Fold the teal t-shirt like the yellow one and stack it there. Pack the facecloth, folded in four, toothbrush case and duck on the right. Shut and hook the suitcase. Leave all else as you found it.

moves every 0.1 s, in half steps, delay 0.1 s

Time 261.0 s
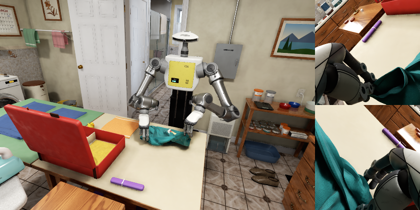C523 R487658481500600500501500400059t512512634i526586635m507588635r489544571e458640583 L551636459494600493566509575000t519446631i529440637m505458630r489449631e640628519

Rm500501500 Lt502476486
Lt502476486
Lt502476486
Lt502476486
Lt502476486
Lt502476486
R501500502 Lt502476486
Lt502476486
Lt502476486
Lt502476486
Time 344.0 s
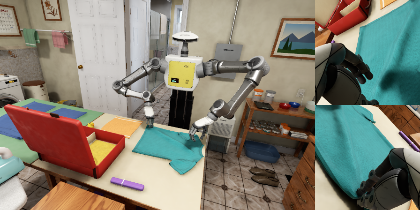C523 R494662520500600496515496401000t516539635i526551635m507552637r489547560e420613603 L568646467498600496600502510041t514478634i525420635m506420635r489419631e653540498

Rt503522492 L494522576505534502500
Rt503522492 L493522572505532502500
Rt503522492 L493518566505530502500
Rt503522492 L495516559505526502500
Rt503522492 L496512550503522503500
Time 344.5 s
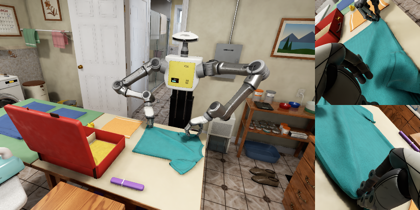C523 R494662520500600496515496401000t516539635i526551635m507552637r489547560e420613603 L566651484496600500598504482042t514479634i525420635m506420635r489419631e654545498

Rt503522492 L499508534503516501500
Rt503522492 L500504517
Rt503522492
Rt503522492
Rt503522492
Rt503522492 L499502503
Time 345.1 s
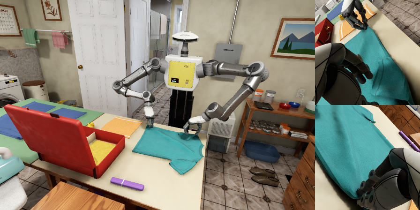C523 R494662520500600496515496401000t516539635i526551635m507552637r489547560e420613603 L565652489495600502597505475042t514479634i525420635m506420635r489419631e653546497

Rt503522492 L499508503
Rt503522492 L497516503499502498500
Rt503522492 L498520505
Rt503522492 L496524506499502498500
Rt503522492 L496526506497502499500
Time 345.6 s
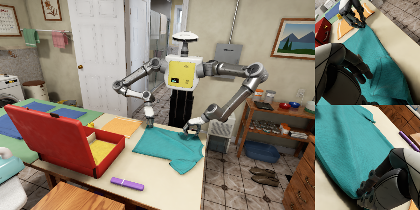C523 R494662520500600496515496401000t516539635i526551635m507552637r489547560e420613603 L565657489496600502597504474042t514479634i525420635m506420635r489419631e651549496

Rt503522492 L496526506497502499500
Rt503522492 L496524508499502498500
Rt503522492 L496522508499502498500
Rt503522492 L498518505499502498500
Rt503522492 L499512503
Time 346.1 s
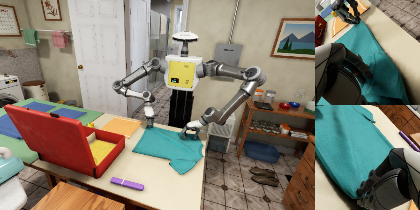C523 R494662520500600496515496401000t516539635i526551635m507552637r489547560e420613603 L564663490498600501596502473042t514479634i525420635m506420635r489419631e649554494

Rt503522492
Rt503522492
Rt503522492
Rt503522492 Lt500499500
Rt503522492 L499498503t501496500i500504500m500503500r500504500
Rt503522492 L497498503t501495500i500505500m500505500r500505500
